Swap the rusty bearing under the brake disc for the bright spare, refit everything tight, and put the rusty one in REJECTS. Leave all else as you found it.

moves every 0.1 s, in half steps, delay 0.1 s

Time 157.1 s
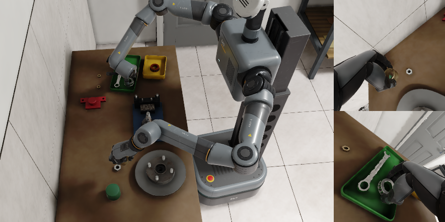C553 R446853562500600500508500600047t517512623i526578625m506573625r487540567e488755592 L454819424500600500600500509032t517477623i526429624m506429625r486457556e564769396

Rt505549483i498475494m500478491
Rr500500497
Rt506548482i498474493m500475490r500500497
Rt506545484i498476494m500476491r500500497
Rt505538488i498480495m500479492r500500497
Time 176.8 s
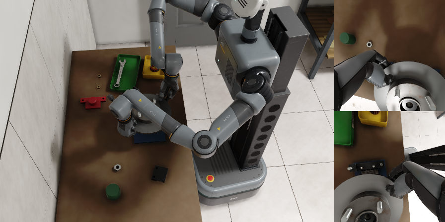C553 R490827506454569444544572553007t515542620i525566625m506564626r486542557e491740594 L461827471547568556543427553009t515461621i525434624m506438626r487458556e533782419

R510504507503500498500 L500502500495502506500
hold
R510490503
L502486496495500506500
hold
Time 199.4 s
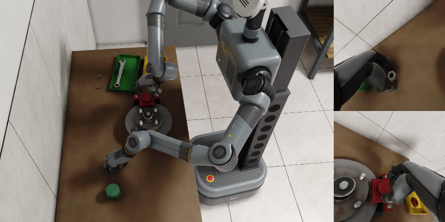C553 R472825516500600501409499541053t516511624i527581625m506581625r487541561e490732580 L442853433500600500597500526045t517484624i526423625m506423625r487460567e549784407

R428476567t500502500r500499504 Li500498500m500499500
R422492575500504500500 Lr500500501
R420500579500506500500r500500502
R420502576
R420502576500504500500
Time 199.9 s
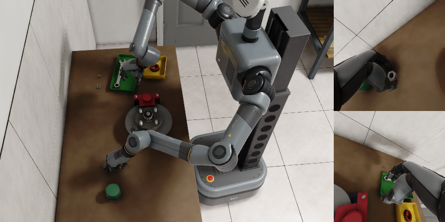C553 R452820535500600501411500546052t517512624i527581625m506581625r487540566e495730597 L442853433500600500597500526044t517484624i526423625m506423624r487460567e549784407

R420500576500504500500
R425502573500504500500e512504526
R433502564500504503500e509504518
R450500546500504503500
R469500532
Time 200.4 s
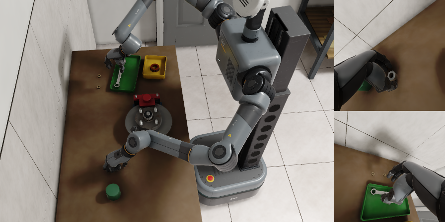C553 R432821554500600501413500549052t517512624i527581625m506581625r487540567e499732606 L442853433500600500597500526044t517484624i526423625m506423624r487460567e549784407

R485498514
hold
R500500500
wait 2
Rt500498500i500503500m500496498
Rt500490501i501511501m500479488
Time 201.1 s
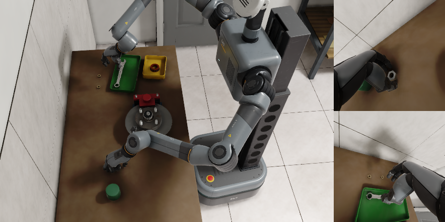C553 R429821557500600501413499549052t517512624i527581625m506581625r487540567e500733608 L442852433500600500597500526044t517484624i526423625m506423624r487460567e549784407

Rt500481500i502519500m500466470
Rt500478498i502520498m500469461
Rm500484464
Rt500492498m500496482
Rm500498493
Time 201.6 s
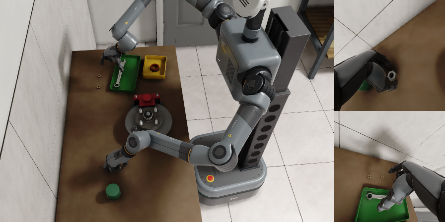C553 R429821557500600501413499549068t517489622i529604624m506544581r487540567e500733608 L442852433500600500597500526044t517484624i526423625m506423624r487460567e549784407

Ri500501500m500500496
hold
hold
hold
R487516510t500507502i500498501 L500504500t500497500i500501500m500502500
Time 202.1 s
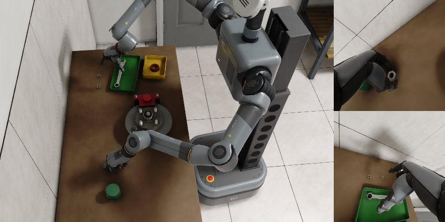C553 R429821557500600501413499549071t516487622i529606624m506544575r487540567e500733608 L442852433500600500597500526044t517484624i526423625m506423624r487460567e549784407

R470534520500498500500t500513502i499493502 L500508500t500493500i500505500m500505500
R454552532500494500500t500516499i499489501 L500508500
R445562540500494500500t500513496i499488501 Lt500495500i500505500m500505500
R441570545500494500500t500511490i499490497 Lt500495500i500505500m500505500
R442570542500494500500t500512486i499490492 Li500504500m500505500
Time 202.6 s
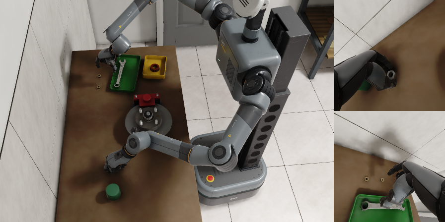C553 R418833565500600501411500546047t517505621i528593625m506544575r487540567e497739606 L442854433500600500596500526032t517477624i526428625m506429624r487460567e549785407

R448566537498494501500t500511488i499489486 Lt500496500i500505500m500505500
R457560530498494501500t500510493i499489487 Lt500495500i500505500m500505500
R471548522t500509497i499490491 Lt499500500m500505500
R484532512500496503500t500505499i499490496 Lt500494498i500502499m500502499
R491516504t501504500i500498499 Lt502482495i499507498m500507497r500500497
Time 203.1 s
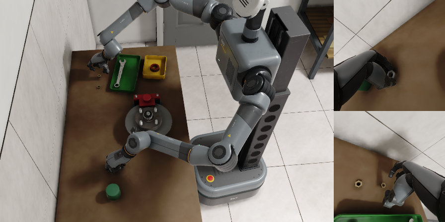C553 R407849573501600501409500542022t517521608i527575609m506544575r487540567e492752602 L442854433500600500597500526024t517475624i525434625m506435625r487460567e549785407

Ri500496500 Lt503469489i499512496m500511494
R500498500t501501500i500497499m500500499r500500499 Lt504469488i499515495m500514494r500500497
Rt500497500i500498500m500499500r500499500 Lt504470488i499517495m500515494r500500497
Rt500500499i500497499r500499500 Lr500500497
Rt500508497i499491497m500500498r500500498 Lr500500497
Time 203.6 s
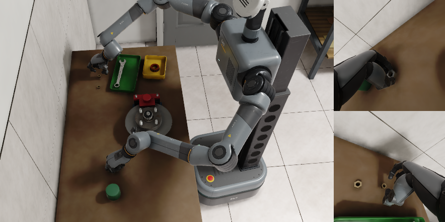C553 R406850573500600501409500541018t518522608i526570609m506544575r487540566e492753602 L442854433500600500597500526019t517470623i525433625m506435624r487460563e549785408

R500502500t500502500i500498500m500501500r500501500 L501496502i499518494r500500497
R497518502i500502501 L505476506
R491536504t500496502m500500501 L509450516500498500500r500499497
R494540505r500500501 L523430540500496500500
R498532501 L539422568e506468485
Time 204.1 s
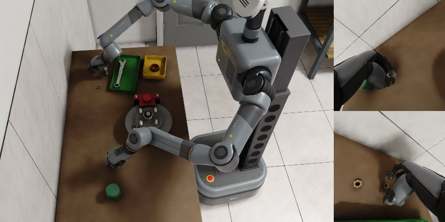C553 R405855574500600501409500541015t518524608i526568609m506544575r487541566e491756600 L444847436500600500596500527019t517470623i525433625m506436624r487459558e550783406

R500518500 L552420584500496500500r500499499
R500504500500500500500 L555422591
L556424593502496499500
L555426594500496497500
L558434599499496498500
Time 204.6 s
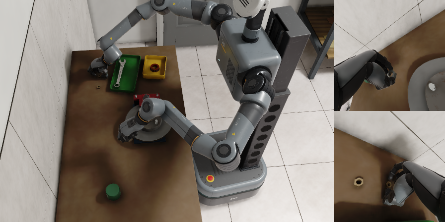C553 R404858574500600501409500541016t518524608i526569609m506544575r487540567e490759599 L458826459499600500595501531019t517470623i525433625m506436624r487458557e550777404

L559446601500496500500e461494525
L559464601500496500500e456502531
L556484596e454512538
L543510573500498497500
L527528545
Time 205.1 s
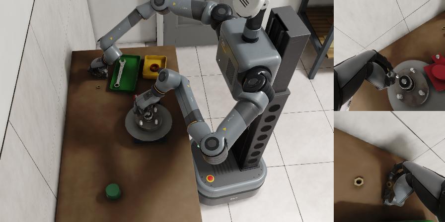C553 R405858574500600501409500541016t518524608i526569609m506544575r487540567e490759599 L473816485499600500594501533019t517470623i525433625m506436624r487458557e540778411

R500500500 L513532520502498499500
L504526505
L502514499
hold
hold
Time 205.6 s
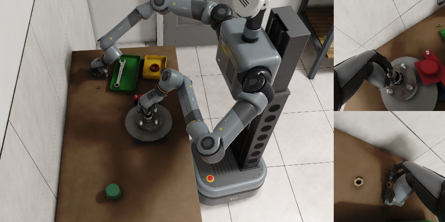C553 R404858574500600501409500541016t518524608i526569609m506544575r487540567e490759599 L476822489500600500594500535019t517470623i525433625m506436624r487458557e538782415

hold
L500502500
L500506500
L500510500
L500512500
L500512500
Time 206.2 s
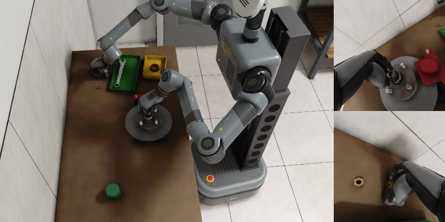C553 R404858574500600501409500541016t518524608i526569609m506544575r487540567e490759599 L476824489500600500594500535019t517470623i525433625m506436624r487458557e538782415

L500510500
L500512500
L500514500
L500514500
L500516500t506470488r500499499
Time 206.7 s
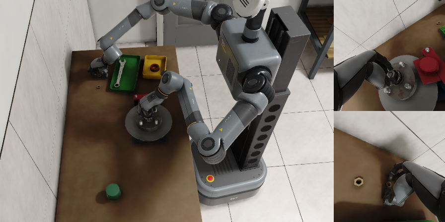C553 R405858574500600501409500541016t518524608i526569609m506544575r487540567e490759599 L476826489500600500594500535019t516471623i525434624m506436624r487458557e539784415

L500520500499500498500
L498500501500500500500
L498500501500500497500t504469488i499516495
hold
hold
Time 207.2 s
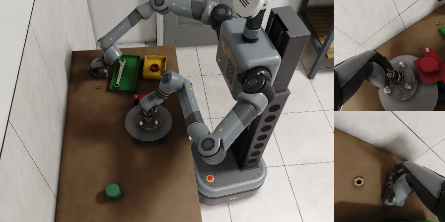C553 R404859574500600501409500541016t518524608i526569609m506544575r487540567e490759599 L476826489500600500594500535019t517471623i525434624m506436624r486457556e539784415

hold
hold
R500504500t500503500i500498501
R500506500t500505500i500495501
R500506500i500495500
Ri500495500
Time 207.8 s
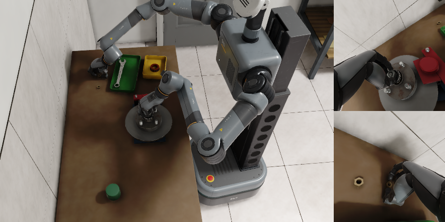C553 R404859574500600501409500541013t518526608i526567609m506544575r487540567e490759599 L476826489500600500594501535019t517471623i525434624m506436624r486457556e539784415

Ri500495500
Rt500501500i500495500
Rt500502500i500495500
Rt500503500i500495500
Rt500500499i500499499
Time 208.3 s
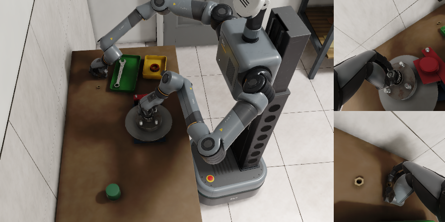C553 R405859574500600501409500541006t518529608i525559609m506544575r487540567e490759599 L476826489499600500594501535019t517471623i525434624m506436624r486457556e539784415

Rt500504498i500496497m500500498r500500498
Rt501507497i500493496m500500497r500500497
Rt501508497
Rt501508497i499491496m500500497r500500497 L498502501500506500500
Rt501509497m500500497r500500497 L500502500499532498500
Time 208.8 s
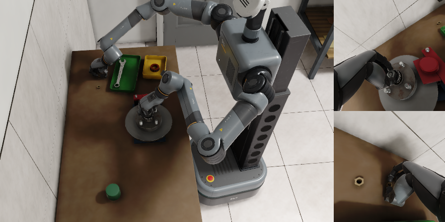C553 R405859574500600501409500541004t517530607i525558608m506544572r487540564e490759599 L476826489499600500594501534019t517471623i525434624m506436624r486457556e539784415

Rm500500497 L500502500500562497500
Rm500500497r500500497 L499502498502576499500
L499502498502578499500e541460458
Rm500500497r500500497 L499502498502576499500
L499500498500572500500
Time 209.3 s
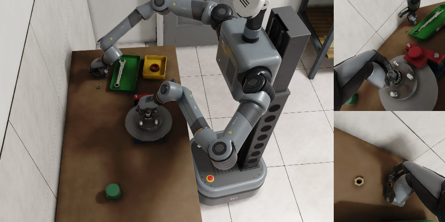C553 R405859574500600501409500541004t517531607i525558609m506544568r487541560e490759599 L476826488500600500597500476019t517471623i525434624m506436624r486457556e547777406

Rm500500497r500501498 L499500498500546500500
hold
hold
Rm500501499r500501499
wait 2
Lt502484495i499508498m500507497
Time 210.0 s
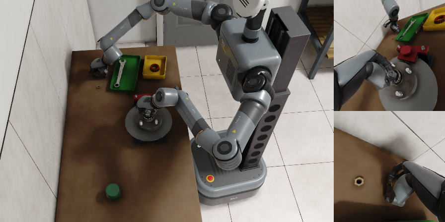C553 R405859574500600501409500541004t516531607i525558609m506545564r487542557e490759599 L476826488500600500587500450019t517471623i525434624m506436624r486457556e550772403

L498500501500496500500t501500500i500501500m500501500
L498502501500472500500t500501500i500499500m500499500
L500506497500450500500t500501500i500498500m500498500
L510504470500462500500t500501500i500498500m500497500e515506493
L519502445500484500500t500502500i500498500m500497500e543482474
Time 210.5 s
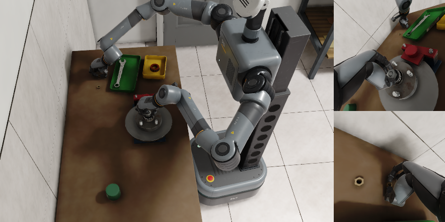C553 R404859574500600501409500541004t516531607i525558609m506545564r487542557e490759599 L476827488500600500596500472024t517473624i526431625m506434625r486457556e549775404

L522502466t500508500i500495499m500492500r500502504
Rt503508498r500501499 L524500512t500513500i501490499m500487500r500503506
L521500547t500514500i501485499m500486500r500502508
L525500566i501490499
L533500553r500500504
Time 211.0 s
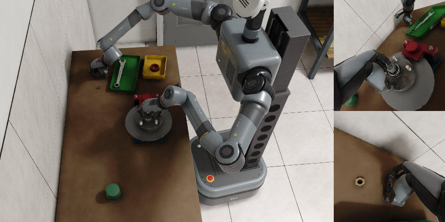C553 R404859573500600501409500541004t517531607i525558609m506545564r486543556e490759599 L481827487500600500597500476055t517486624i527410624m506419625r487460563e553775402

L539500541i500502500r500500503
L532502531i499506501m500511499
L511502527i499507501m500514499
L460502513m500510499e469496519
L416502499m500502500
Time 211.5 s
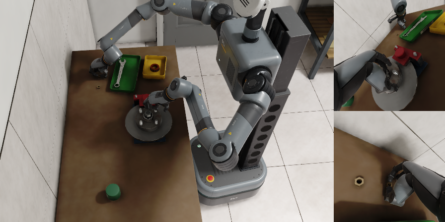C553 R405859574500600501409500541004t518531607i525558609m506545564r486543556e490759599 L485827496500600500597500475056t516490624i527416625m506419624r487460567e548780406

L418502482m500498500
L444500473
L467500467m500498500
L476500465
L471500469t497494500
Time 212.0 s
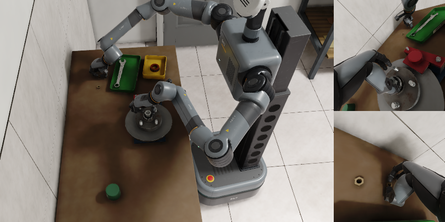C553 R405859574500600501409500541004t518531607i525558609m506545564r486543556e490759599 L470827490500600500597500475062t519496624i527417625m506418624r487460567e544777408

R497504500 L464500480t497491500
L473500481t498489500
L493500478t501489500
L539498472t501494500
L581498474t501501500e561482461
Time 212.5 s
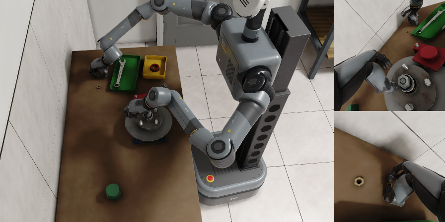C553 R404859574500600500409500541004t517530607i525558609m506545564r486543556e490759599 L466827484500600500597500475053t516486623i527417625m506418624r487460567e545776407

L578500496t501503500
L551500521
L530500545t500502500
L525502562500502497500t500501500
L533500553i499507500
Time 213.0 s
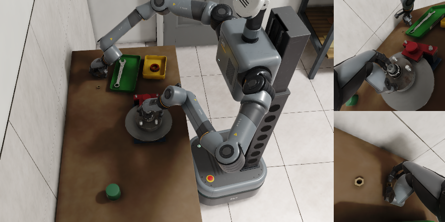C553 R404859574500600501409500541004t517530607i525558609m506545564r486543556e490759599 L481827487499600500597501476058t517489623i527412625m506416624r487460567e553775402

L539500538m500504500
L530502530i500501500m500510500
L509502526m500513499
L460504513m500510499e469498519
L416504499m500502500
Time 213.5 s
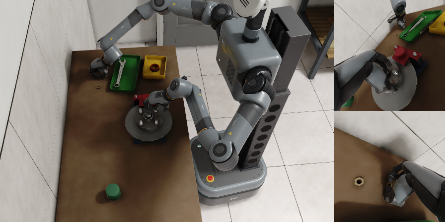C553 R404859574500600501409500541004t518531607i525558609m506545564r486543556e490760599 L486827496500600500597500475055t517489623i527418625m506418624r487460567e548780406

L418502482m500498500
L444500470
L468500464m500498500
L477500467m500499500
L471500472
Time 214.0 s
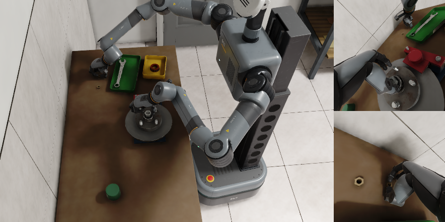C553 R405859574500600501409500541004t518530607i525558609m506545564r486543556e490760599 L470827490501600500597499475061t519495623i527417625m506418624r487460567e544777408

L465500481t497492500
L471500479t498489501
L492500476t500489501
L539500472t501494500
L582500475t501501500e562482460
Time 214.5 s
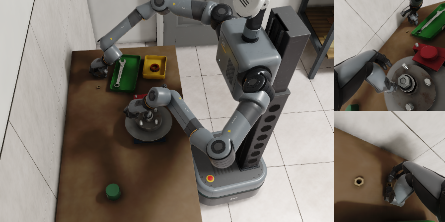C553 R404859574500600500409500541004t518530607i525558609m506545564r486543556e490759599 L466827483500600500597500475053t515487624i527417625m506417624r487460567e546776406

L576500494t501503500
L551500521
L528500547t501502500
L525502562
L532500551i499507500
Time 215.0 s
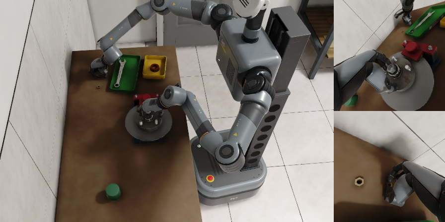C553 R404859574500600501409500541004t518530607i525558609m506545564r486543556e490759599 L481827487500600500597500475058t517489624i527412625m506416624r487460567e553775402

L539500538m500504500
L530502530i500501500m500511500
L511502527m500514499
L458502514i500499500m500510499
L415504497m500502500e463494524
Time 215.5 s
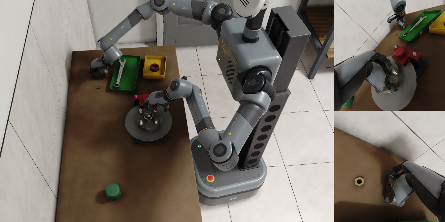C553 R405859574500600501409500541004t518530607i525558609m506545564r486543556e490760599 L486827496500600500597500474055t517489624i527418625m506419624r487460567e548780406

L417502483m500497500e476486511
L444500473e494486499
L468500464
L478500464
L471502472t496495500
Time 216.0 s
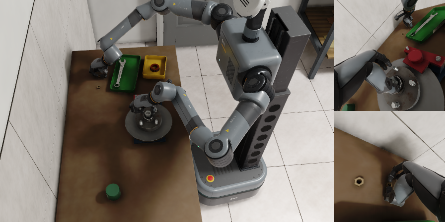C553 R405859574500600500409500541004t518530607i525558609m506545564r486543556e490759599 L470827490501600500597499475062t520495624i527417625m506417624r487460567e544777408

Ri499491494 L465502481t497492500
L473500481t498489500
L492500476t500489500
L539498472t501493500
L581498474t501501500
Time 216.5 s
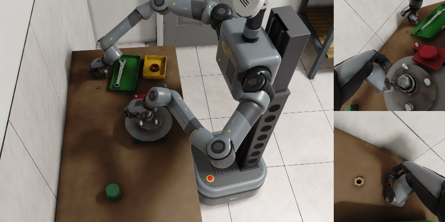C553 R404859574500600500409500541004t518530607i525558608m506545564r486543556e490759599 L466827484500600500597500475053t515487623i527417625m506417624r487460567e546776407

L575500496
L551500521t501504500
L530500545e483510511
L525502562e467516520
L532502551i499507500e477514515
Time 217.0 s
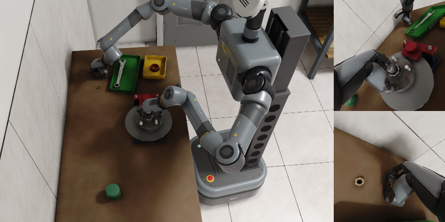C553 R404859574500600501409500541005t518530607i525558608m506545564r486543556e490759599 L481827487500600500597500475059t517489624i527412625m506416624r487460567e553776402

L540500535m500504500e492512509
L528500517i500501500m500511500
Lm500514499
Lm500513499
Lm500511499
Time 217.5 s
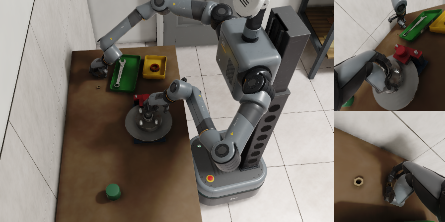C553 R404859574500600500409500541005t518530607i525558608m506545564r486543556e490760599 L486827494500600500597500474057t517490624i527418625m506414625r487460567e550779404

L501502494
L499502496m500505499
Lm500503499
L497502500m500501500
L500502510m500499500
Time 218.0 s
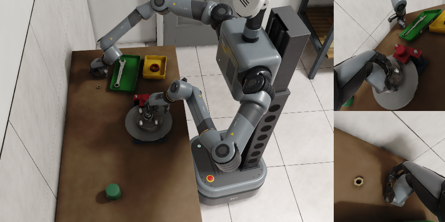C553 R404859574500600500409500541005t518530607i525558608m506545564r486543556e490760599 L487827493500600500597500474053t517490624i527418625m506422624r487460567e550779404

L495502519m500498500
L455502514m500496501
L416502499m500496501
L418502482
L444502470m500498500
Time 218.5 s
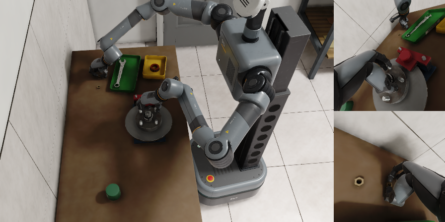C553 R404859574500600501409500541004t518530607i525558608m506545564r486543556e490760599 L475827495501600500597499475055t517490624i527418625m506418625r487460567e544780409

L466500466e506484491
L477500467
L472500473t498495500
L467500480t497492500
L473500481t498489500
